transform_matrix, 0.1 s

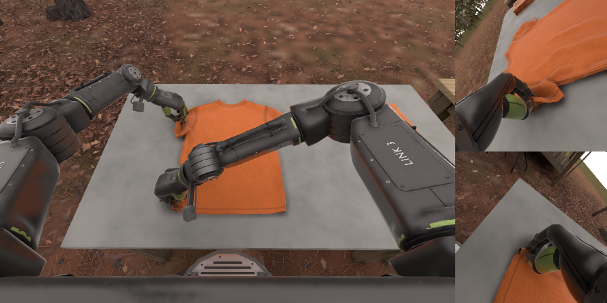R 306 152 19, -1 -1 -100, 10 99 -1, 0, tips 16 44 122, 22 58 125, 5 56 125, -13 52 121, -27 54 110. L 619 192 24, 0 0 -100, -26 97 0, 0, tips 15 -51 120, 20 -60 126, 3 -58 124, -12 -53 122, -27 -55 109. Base. Head 0 55. Camera 96 2 572, 57 0 -82, 0 -100 0
right matrix: -0.995 0.101 -0.015 0.306 0.101 0.995 -0.007 0.152 0.014 -0.008 -1.000 0.019; gripper: 0.000; thumb: 0.016 0.044 0.122; index: 0.022 0.058 0.125; middle: 0.005 0.056 0.125; ring: -0.013 0.052 0.121; little: -0.027 0.054 0.110
left matrix: -0.966 -0.259 -0.001 0.619 -0.259 0.966 0.001 0.192 0.001 0.001 -1.000 0.024; gripper: 0.000; thumb: 0.015 -0.051 0.120; index: 0.020 -0.060 0.126; middle: 0.003 -0.058 0.124; ring: -0.012 -0.053 0.122; little: -0.027 -0.055 0.109
base: 0.000 0.000 0.000
head: 0.000 0.958

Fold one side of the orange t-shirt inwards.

right matrix: -0.995 0.101 -0.014 0.306 0.101 0.995 -0.006 0.151 0.013 -0.008 -1.000 0.024; thumb: 0.021 0.078 0.100; index: 0.019 0.034 0.113; middle: 0.004 0.045 0.119; ring: -0.013 0.051 0.121; little: -0.027 0.055 0.110
left matrix: -0.966 -0.259 0.001 0.618 -0.259 0.966 0.001 0.189 -0.001 0.001 -1.000 0.035; thumb: 0.021 -0.080 0.101; index: 0.020 -0.034 0.114; middle: 0.005 -0.047 0.119; little: -0.028 -0.055 0.109
